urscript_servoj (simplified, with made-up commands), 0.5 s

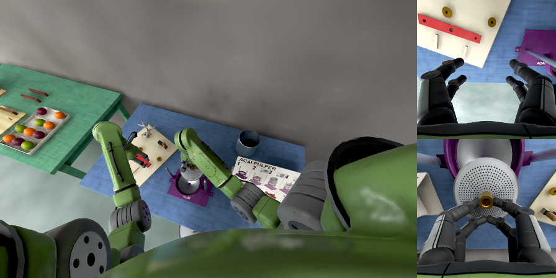R joints -33 -19 51 72 131 133 105, 393 5 172, 0 -1 -100, 51 86 -1, 18, tips 18 -17 146, 18 17 146, -18 6 143, -18 -6 143. L joints 12 -14 49 77 59 -146 106, 455 279 211, 0 0 -100, -50 -87 0, 81, tips 18 48 147, 18 -48 147, -18 -48 147, -18 48 147. Torso joints 816. Base. Camera 99 -13 907, 50 -11 -86, -21 -98 0
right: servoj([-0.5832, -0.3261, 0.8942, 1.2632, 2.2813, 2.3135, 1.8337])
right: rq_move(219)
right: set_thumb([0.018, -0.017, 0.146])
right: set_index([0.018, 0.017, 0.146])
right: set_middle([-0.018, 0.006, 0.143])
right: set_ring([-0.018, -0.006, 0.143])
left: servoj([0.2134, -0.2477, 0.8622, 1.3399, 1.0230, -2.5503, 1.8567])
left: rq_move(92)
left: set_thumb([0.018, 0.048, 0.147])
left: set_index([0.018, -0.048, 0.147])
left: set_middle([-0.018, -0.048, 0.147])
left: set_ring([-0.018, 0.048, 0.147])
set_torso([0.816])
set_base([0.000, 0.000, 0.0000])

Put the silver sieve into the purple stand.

right: servoj([-0.7422, -0.3971, 0.8797, 1.3582, 2.2747, 2.3387, 1.9756])
right: rq_move(249)
right: set_thumb([0.018, -0.008, 0.143])
right: set_index([0.018, 0.003, 0.141])
right: set_middle([-0.018, 0.002, 0.142])
right: set_ring([-0.018, -0.002, 0.141])
left: servoj([0.2130, -0.2457, 0.8604, 1.3390, 1.0217, -2.5486, 1.8557])
set_base([0.000, 0.000, 0.0001])
